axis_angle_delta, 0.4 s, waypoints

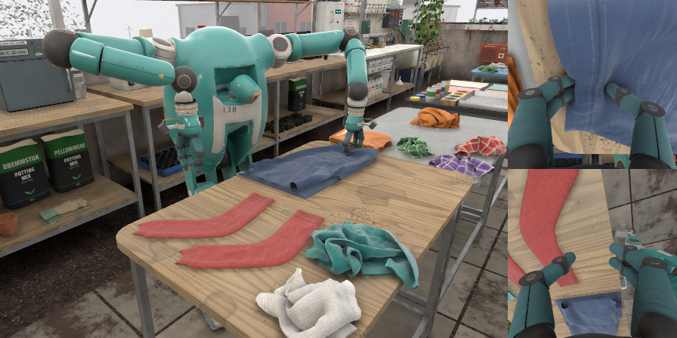R 321 -270 925, 6 -1 -100, -100 -6 -6, 49, tips 0 -34 146, 12 33 147, -12 33 147. L 306 405 817, 1 -2 -100, 28 -96 2, 43, tips 0 30 144, 12 -31 146, -12 -31 146. Base. Camera 1221 -637 1317, -77 50 -39, 54 84 -1

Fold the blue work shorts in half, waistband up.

right position: 0.0 0.0 0.0; gripper: 5.0; thumb: 0.0 0.0 0.0; index: 0.0 0.0 0.0; middle: 0.0 0.0 0.0
left position: 0.1 -0.5 -0.2; rotation: 0.30 0.95 -0.06 0.2; gripper: 3.9; thumb: 0.0 -0.4 0.0; index: 0.0 0.4 0.0; middle: 0.0 0.4 0.0
base: 0.0 0.0 0.0
